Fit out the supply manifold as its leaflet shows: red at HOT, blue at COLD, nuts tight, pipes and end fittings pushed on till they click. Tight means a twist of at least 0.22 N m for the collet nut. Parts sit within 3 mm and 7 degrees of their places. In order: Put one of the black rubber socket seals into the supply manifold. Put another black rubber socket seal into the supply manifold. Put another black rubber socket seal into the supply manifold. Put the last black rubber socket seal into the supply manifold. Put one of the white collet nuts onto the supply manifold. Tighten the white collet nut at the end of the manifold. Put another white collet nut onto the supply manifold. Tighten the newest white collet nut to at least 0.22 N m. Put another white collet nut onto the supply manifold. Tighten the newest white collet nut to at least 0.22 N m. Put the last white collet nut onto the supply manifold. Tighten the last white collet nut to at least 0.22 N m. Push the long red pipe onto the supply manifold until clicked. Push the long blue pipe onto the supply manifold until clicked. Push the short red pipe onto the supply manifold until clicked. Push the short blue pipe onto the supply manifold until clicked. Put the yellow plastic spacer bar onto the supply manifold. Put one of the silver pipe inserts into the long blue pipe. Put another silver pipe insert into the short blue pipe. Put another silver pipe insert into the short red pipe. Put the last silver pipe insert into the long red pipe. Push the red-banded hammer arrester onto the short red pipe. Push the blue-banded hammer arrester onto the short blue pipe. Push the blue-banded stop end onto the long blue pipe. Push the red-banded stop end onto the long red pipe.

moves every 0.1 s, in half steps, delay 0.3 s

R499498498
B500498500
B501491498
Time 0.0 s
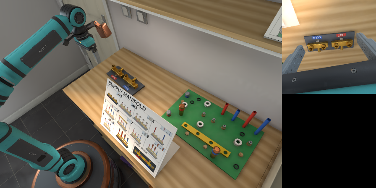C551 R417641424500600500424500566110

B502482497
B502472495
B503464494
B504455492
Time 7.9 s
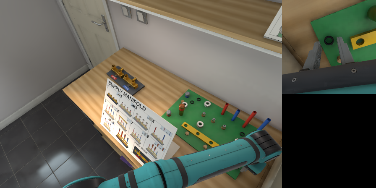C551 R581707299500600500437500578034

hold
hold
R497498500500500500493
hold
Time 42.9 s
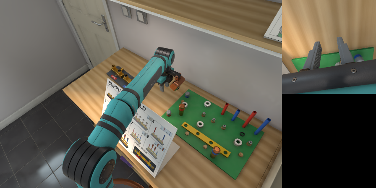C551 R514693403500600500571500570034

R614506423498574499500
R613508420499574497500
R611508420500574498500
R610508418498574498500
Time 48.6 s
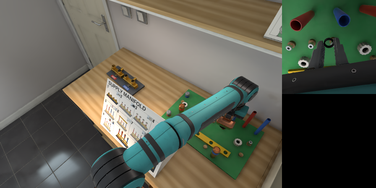C551 R581697353500600500581499441020

R393496587501468502500
R391496587503468501500
R392494588503468501500
R392494588502468499500
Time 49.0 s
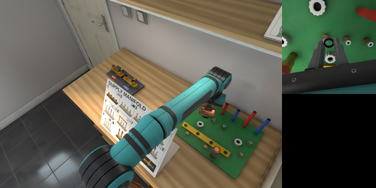C551 R562696368500600499591500458020

R393494587500470500500
R392494585500470500500
R394494585500468502500
R393492583502468502500
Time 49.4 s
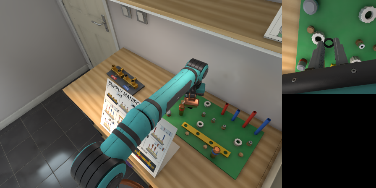C551 R543696384501600500597499477020

R393490581502468502500
R391488582502470502500
R390486580500468502500
R390486579500470500500
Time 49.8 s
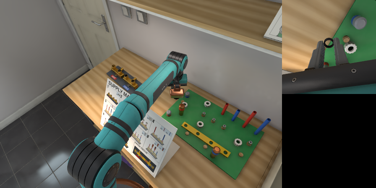C551 R524695399500600500600500496020

R388486578500470500500
R388484577502474500500
R388480574502478502500
R388480574502484502500
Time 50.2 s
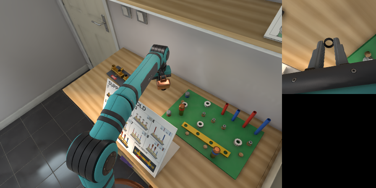C551 R504693414501600499599499515020

R389480574501490502500
R386480575502494501500
R387480574
R387480573
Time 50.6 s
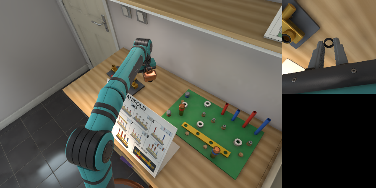C551 R484690428500600500596500527020

R388480573
R388480573
R388482575
R386484574
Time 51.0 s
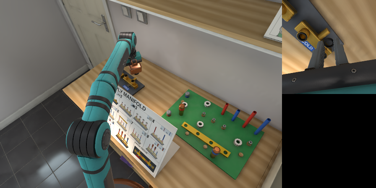C551 R464687441501600500596499529020

R388488573
R394494568
R404502563
R428514545
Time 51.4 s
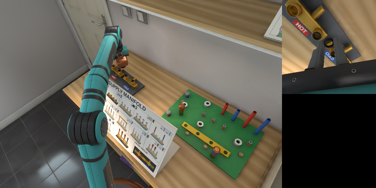C551 R442685457501600500596499529020

R457518527
R481514509
hold
hold
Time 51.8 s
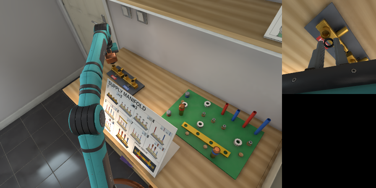C551 R428687466501600500596499529020

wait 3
R501496496
R504496495
hold
R501496496
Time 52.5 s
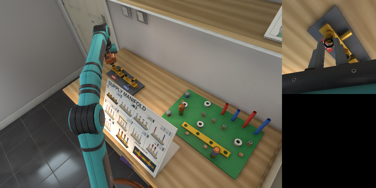C551 R427688467500600500596500529020

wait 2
R499506498
R499516498
R499522498
R499518498
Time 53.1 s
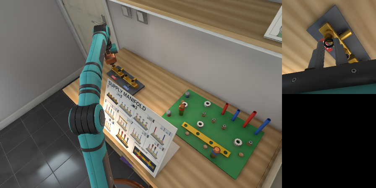C551 R427688466500600500596500529020

R501510496
hold
hold
R499496498
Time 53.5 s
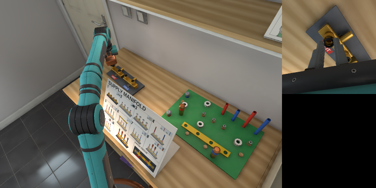C551 R427691466500600500596500529020

hold
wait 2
R501500498
R501504498
R501508498
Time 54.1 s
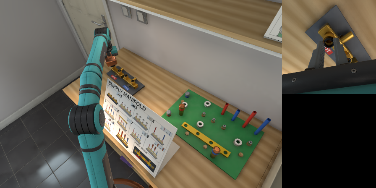C551 R427692466500600500596500529020

R501508498
hold
hold
hold
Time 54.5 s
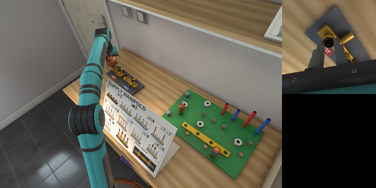C551 R427693466500600500596500529020

R499498496500500500510
hold
hold
hold
R501496498
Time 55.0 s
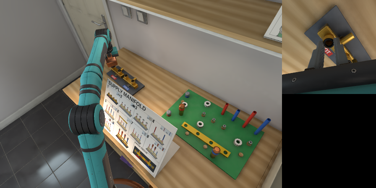C551 R427694466500600500596500529029

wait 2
R504484493
R512474487500498500516
R536472469500492500500
R563478452500482500500
R586486433500464500500
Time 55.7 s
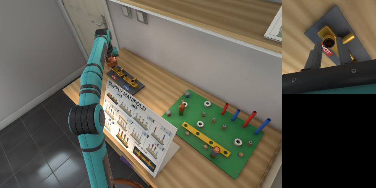C551 R428693466500600500596500529030

R594490425500446500500
R594496424500432500500
R588498431500424500500
R583498435500422500500
